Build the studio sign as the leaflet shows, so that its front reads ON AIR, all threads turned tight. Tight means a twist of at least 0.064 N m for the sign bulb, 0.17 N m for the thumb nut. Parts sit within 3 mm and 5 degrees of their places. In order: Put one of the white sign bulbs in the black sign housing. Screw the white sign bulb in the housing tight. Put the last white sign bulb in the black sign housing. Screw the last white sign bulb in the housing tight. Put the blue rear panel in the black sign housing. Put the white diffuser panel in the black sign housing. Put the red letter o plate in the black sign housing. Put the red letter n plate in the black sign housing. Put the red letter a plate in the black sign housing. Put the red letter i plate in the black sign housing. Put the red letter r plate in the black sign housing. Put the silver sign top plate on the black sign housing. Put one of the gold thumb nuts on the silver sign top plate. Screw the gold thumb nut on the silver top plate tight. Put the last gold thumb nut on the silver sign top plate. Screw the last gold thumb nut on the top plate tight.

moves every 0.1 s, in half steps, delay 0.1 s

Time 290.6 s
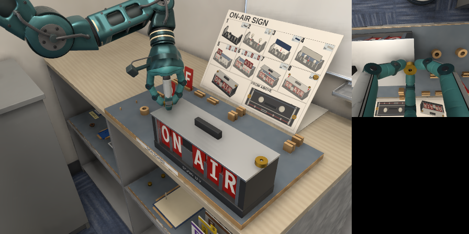C535 R489600416500600499492501600019t500482651i515509652m485509651e432543398

hold
R503498499500498500500t500505498i494496497m506496497
R503498499500492500500t500499500i499500500m501500500
R500498500502470501500i501500500m499500500
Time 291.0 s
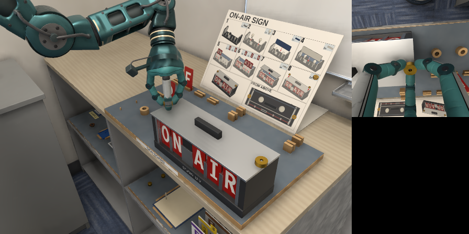C535 R489600416500600499492501600020t500482652i516509652m484509652e432543398

R500500500502444501500t500498500i501501500m499501500
R500502500502416501500t500498500i501501500m498501500
R500500500501396498500i501501500m498501500
R498500499501388498500i501501500
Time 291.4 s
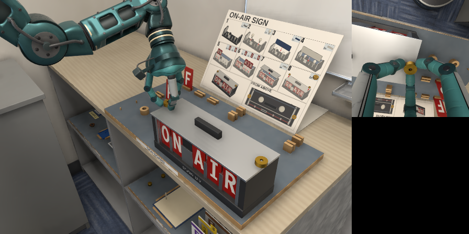C535 R489600416499600500446499584024t500479652i518510652m483510652e423550394

R498500499500386500500i500500499
R499500497500384500500t500499500i501501500m499501500
R501500498501388498500m498501500
R501500498501408498500t500498500i502501500
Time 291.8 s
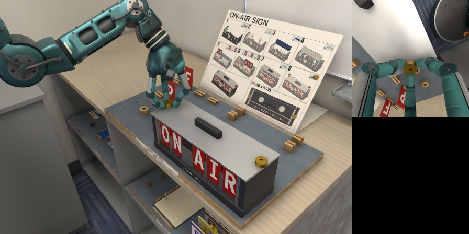C535 R489600416499600500401499515026t500478652i519511652m481511652e415556386

R501500498500432500500
R500502500500462500500i501501500
R500502500t500499501
R500500500500498500500m499500501
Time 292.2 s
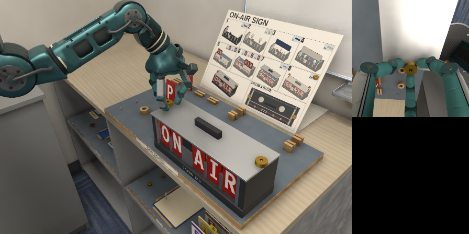C535 R489600416500600500404500472030t500477652i520512652m480512652e414557383

hold
hold
Rt500503500i498499501m502499500
R499500497502502501500t500506500i497498501m505497500
R498500499500506500500i496498500
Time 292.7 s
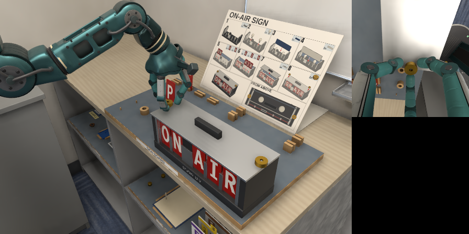C535 R489600416500600500404500472029t500477653i520511653m480512653e414557383

R500500500500510500500t500503499i497498499m503498499
R500500500500528500500t500506497i492495496m508495496
R500500500500554500500t500507496i490494495m509495495
R499500502499580502500t500507497i492495496
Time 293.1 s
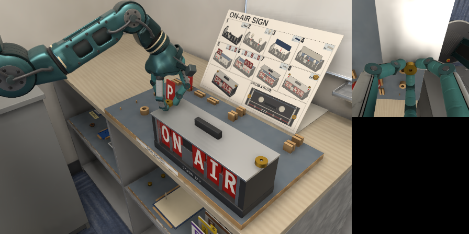C535 R489600416500600500401500488020t500482652i516509652m484509652e414556384

R499500502499600502500
R501500503498610499500t500508497i491495496m511494495
R501498503498612499500t500509497i489494495
R502498501500612500500
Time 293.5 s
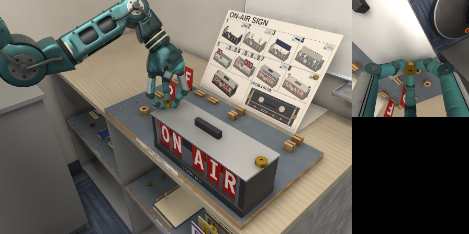C535 R489600416499600500419499559019t500483652i516509652m484509652e421552392

R502500501500608500500t500508497i490494495
R502500501500590500500t500507497i491495496m509494496
R502498501499568502500t500506497i492496496m508495496
R502498501499538502500t500505498i493496497m507496497
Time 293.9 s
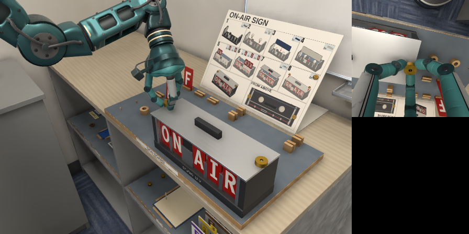C535 R489600416500600500478500598019t500483652i516509652m484509652e430545398

Rt500504498i494497497m506496497
Rm506496497
Rt500504498m505496497
Rt500503499i496498498m504497498
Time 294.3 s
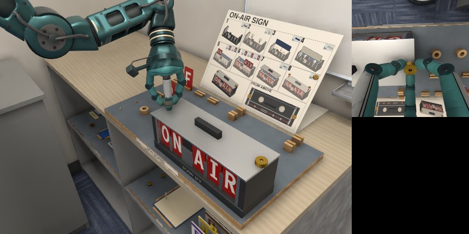C535 R489600416500600500489500599020t500482652i516509652m484509652e431544398

Rt500501500i499499500m501499500
R502500501500492500500t500499500i501500500m499500500
R502500501500472500500t500499500m499501500
R500500500502448501500t500498500i501501500m498501500
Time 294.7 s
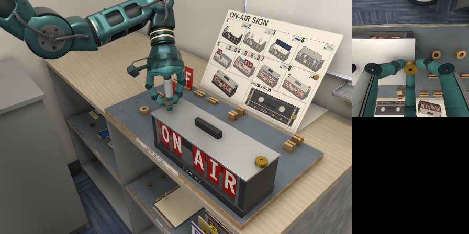C535 R489600416500600500480500598023t500480653i518510653m483510652e430545398

R498502499502420501500t500498500i501501500m497502500
R498502499500398500500t500497500i503502500m497502500
R498500499501388498500i502501500
R498500499501388498500t500497500
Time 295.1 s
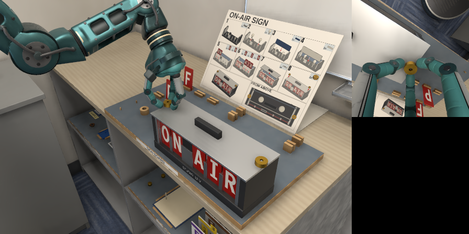C535 R489600416499600500421499561029t500477653i520511653m480511652e421552392

R499500497500388500500
R501500498500392500500
R503500499501408498500
R501500498501432498500
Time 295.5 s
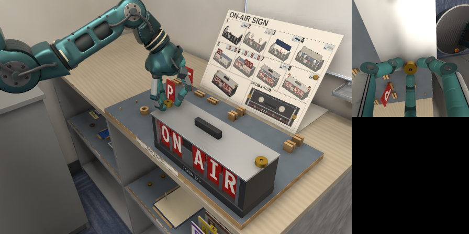C535 R489600416500600500401500488030t500476653i520512653m480512652e415556384

R501500498500462500500
hold
hold
hold
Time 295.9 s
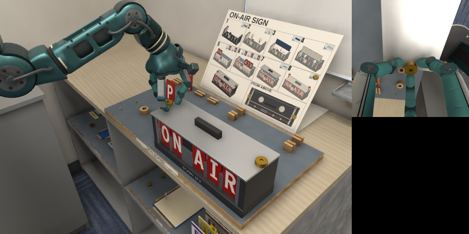C535 R489600416500600500404500472030t500476653i520512653m480512652e414557383

hold
hold
R498502499
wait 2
R500500500t500503500i497498500m502499500
R500500500500502500500t500505500i495497500m504497500
R500500500500506500500t500505500
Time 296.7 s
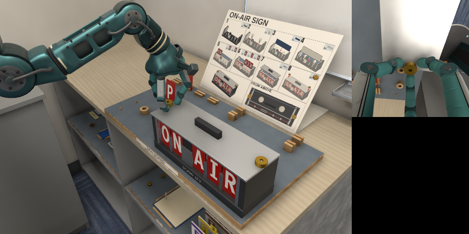C535 R489600416500600500404500472028t500477653i519511653m481511652e414557383

R500500500500510500500t500503499i496498499m504498499
R500500500500528500500t500507497i490494495m509495495
R500500500500552500500i491495495
R499500502500580500500m509495496
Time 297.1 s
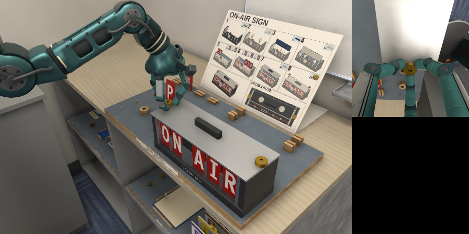C535 R489600415499600500401499488020t500482652i515509652m484509652e414556384

R501500503500600500500t500506497i491495495m510494495
R501498503500610500500t500507497i490494495m511494495
R501498503500612500500
R504500502498612499500t500508497i489494494m512493494
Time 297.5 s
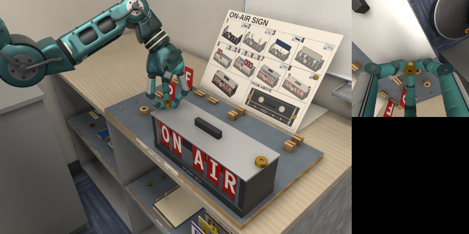C535 R489600416499600501419499558019t500482651i515508652m484509652e421552392

R504498502498608499500
R502498501500590500500t500507497
R504498500499566502500m511494495
R504498500499538502500i490494495m510494495
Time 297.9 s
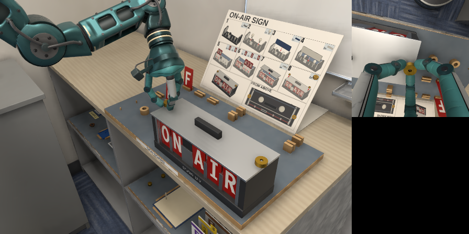C535 R488600416500600500477500597019t500482652i515509652m484509652e430545398

Rt500505498i491495496m509495496
hold
hold
R503500499502498501500t500503499i495497498m505497498
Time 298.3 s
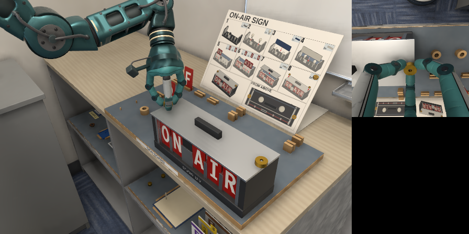C535 R489600416500600499488501599019t500482652i515509652m484509652e431544398

R503500499502492501500t500501500i499500500m501500500
R503500499502470501500t500499500i501500500m499500500
R502500501502446501500t500498500i501501500m498501500
R500500500502420501500t500498499i501501499
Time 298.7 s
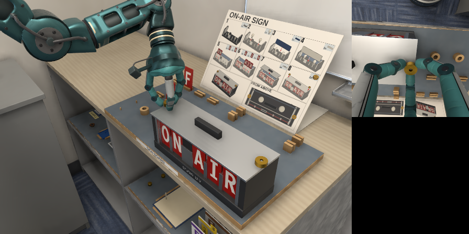C535 R489600416499600500468500595023t500480652i517510653m483510652e428546397

R500500500501398498500t500497499i502501499m497502499
R498500499501388498500t500498500m498501500
R498500499500388500500
R499500497500390500500i501501500
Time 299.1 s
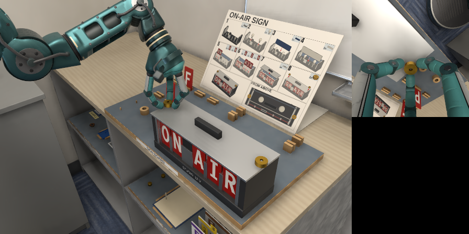C535 R489600416499600500410499543028t500478652i519511652m481511652e418554389

R501500498501392498500t500499500m499500500
R501500498501410498500
R501500498501432498500i501501500
R501500498500462500500
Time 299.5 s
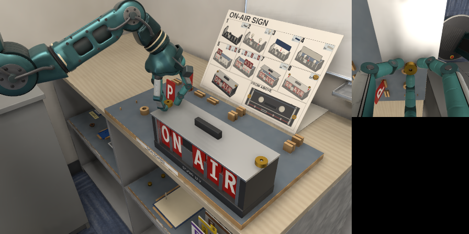C535 R489600416500600500403500478029t500477652i520511652m480512652e414557383

hold
Rt500499500
Rt500499501
Rt500501501i498499501m501499501
Rt500504500i496498500m503498500
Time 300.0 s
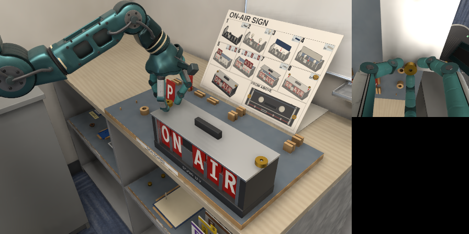C535 R489600416500600500404500472031t500476652i521512652m480512652e414557383

R499500502500502500500t500505500m504498500
R499500502500504500500t500502499i498499499m502499499
R500500500500510500500t500505498i493496497m507496497
R500500500500530500500t500509496i488493494m512493494
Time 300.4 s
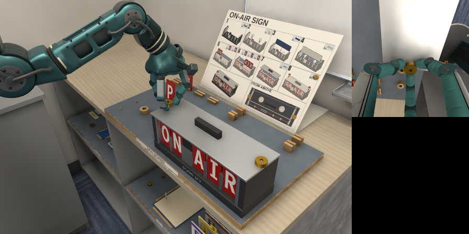C535 R489600416500600500403500476022t500481652i517510652m483510652e414557383

R500500500500552500500t500505498i493496497m507496497
R500500500500578500500t500505498i493496497m508495496
R500500500500600500500t500506497i491495496m510494495
R499500502500610500500t500508497i490494495m512493494
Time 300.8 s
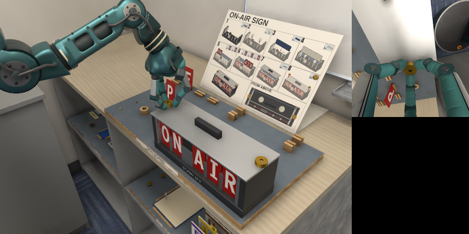C535 R489600416500600500405499530019t500482651i515509651m484509652e417555388

R501500503500610500500t500509496i488493494m513492493
R502500501499610502500t500510496i487493493m515491492
R502500501499606502500i486492493
R502500501498590499500
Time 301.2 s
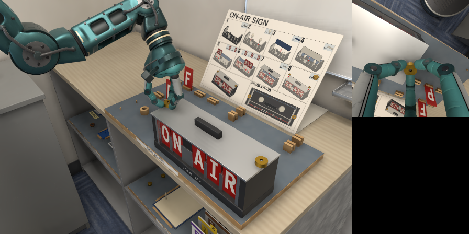C535 R489600416500600501457499590018t500483651i515509651m484509651e426548395

R502498501498568499500i487493493
R502498501500538500500m514492493
hold
Rt500508496i488494494m513493494
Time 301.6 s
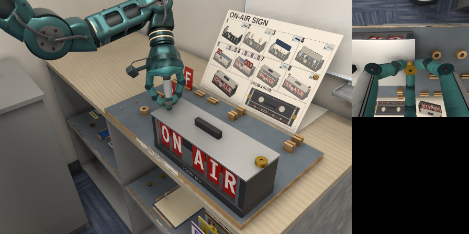C535 R489600416500600499487501599018t500483651i515509651m484509652e431544398

hold
Rt500506498i491496496m509495496
R502500501502498501500t500502499i497498498m503498498
R502500501502492501500t500499500i501500500m499500500
R502500501500472500500m499501500
